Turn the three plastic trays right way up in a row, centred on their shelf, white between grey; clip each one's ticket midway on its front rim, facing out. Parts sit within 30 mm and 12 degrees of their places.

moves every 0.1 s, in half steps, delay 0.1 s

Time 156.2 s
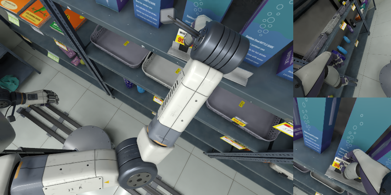C570 R528604328478594525547487587000t522558612i521569626m504567625r488569622l473572609e491614244 L361719316508599509404510473040t515481624i521425626m504426625r488425622l473423609e265641275

Ri499489498l500499500
Rt500510493i499489497l500498500
Ri500490498m501499499
hold
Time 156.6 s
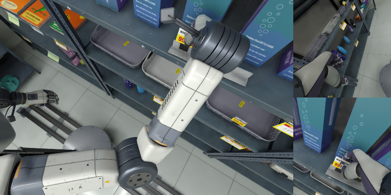C570 R528604328478594525547487587000t522560611i520569626m504568626r488569622l472571609e491614244 L361719316508599509404510473040t515481624i521425626m504426625r488425622l473423609e265641275

hold
R503500500
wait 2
R500500500
hold
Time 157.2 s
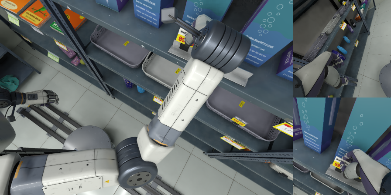C570 R529604328478594525547488587000t522560611i521570626m505568625r488569622l472571609e491614244 L361719316508599509404510473040t515481624i521425626m504426625r488425622l473423609e265641275

hold
R500488500
R499476499
R499458499
R494450492m499499500l500501500
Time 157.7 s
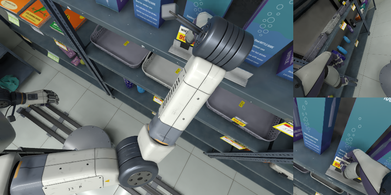C570 R529602328478594525547488587000t522560611i521570626m505568625r488569622l473570609e491613244 L361719316508599509404510473040t515481624i521425626m504426625r488425622l473423609e265641275

R478454464m499498500l500501500
R461466435m498496500
R458480430m499494499
R467486444m500493499
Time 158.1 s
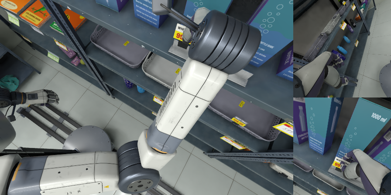C570 R523593320479594526548487587000t521561611i521570626m503568626r488569622l473571609e492611241 L361719317508599509404510473040t515481624i521425626m504426625r488425622l473423609e265641275

R481494470m501493498
R492500490499500501500
hold
hold
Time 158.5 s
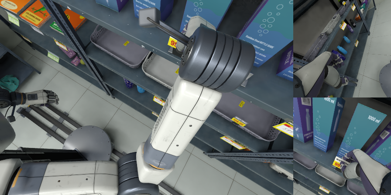C570 R520592314479594526548487587000t522561611i521570626m503567626r488569622l473571609e492612235 L361719316508599509404510473040t515481624i521425626m504426625r488425622l473423609e265641275

hold
hold
R501498499
R501498499
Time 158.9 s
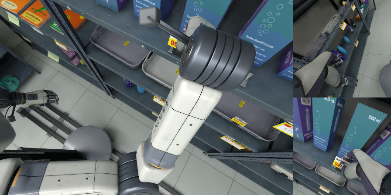C570 R520592314478594525548487587000t522561611i521570626m503567626r488569622l473571609e492612235 L361719316508599509404510473040t515481624i521425626m504426625r488425622l473423609e265641275

hold
hold
hold
hold
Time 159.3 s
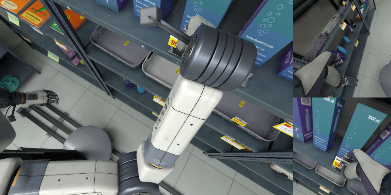C570 R520592314478594525548488587000t522561611i521570626m503567626r488569622l473571609e492612235 L361719316508599509404510473040t515481624i521425626m504426625r488425622l473423609e265641275

R500520494
R499544489
R495574482501500501500
R492594476501498501500
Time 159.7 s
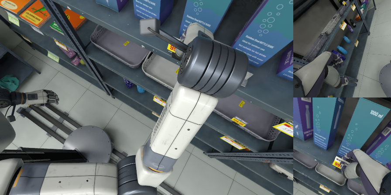C570 R520598313479594525548487587000t522561611i521570626m503567626r488569622l473571609e492615233 L361719316508599509404510473040t515481624i521425626m504426625r488425622l473423609e265641275

R487606475
R486606477499498501500
R484606482
R485608489e460556464
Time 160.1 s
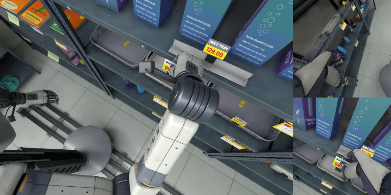C570 R517618308477594525547488587000t522561611i521570626m503567626r488569622l473571609e486626221 L361719316508599509404510473040t515481624i521425626m504426625r488425622l473423609e265641275

R493608499
R498608509501498501500
R505606518503500500500
R510604528504500498500
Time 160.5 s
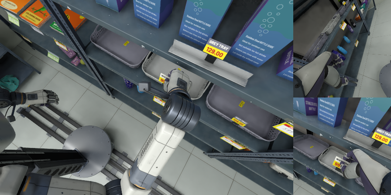C570 R516640308476594526546488588000t522561611i521570626m503567626r488569622l473571609e478637215 L361719316508599509404510473040t515481624i521425626m504426625r488425622l473423609e265641275

R515602537504502498500
R516598544506502497500
R518596549506502497500
R515596552506500497500
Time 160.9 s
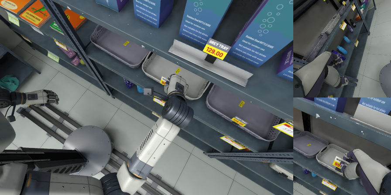C570 R519660316478593529547484587000t522561611i521570626m503567626r488569622l473571609e472645219 L361719316508599509404510473040t515481624i521425626m504426625r488425622l473423609e265641275

R514594553504500496500
R513594552504502496500
R511594550504504496500
R509594546
